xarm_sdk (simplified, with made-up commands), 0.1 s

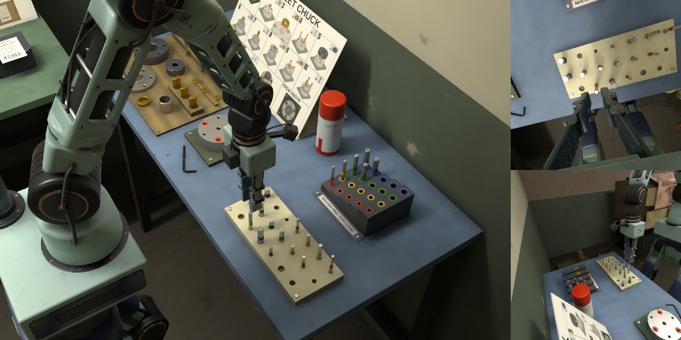R 367 3 106, 2 1 -100, 0 -100 -1, 22. Base. Camera -52 -704 1080, 35 58 -74, 85 -52 -1
arm.set_servo_cartesian([366.7, 3.3, 105.9, -179.5, -1.0, -0.1])
arm.set_gripper_position(137)
base.move(0.0, 0.0, 0.0)

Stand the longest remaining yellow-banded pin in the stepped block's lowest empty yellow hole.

arm.set_servo_cartesian([363.6, 4.0, 73.9, -179.4, -0.5, 0.0])
base.move(-0.1, 0.0, 0.0)
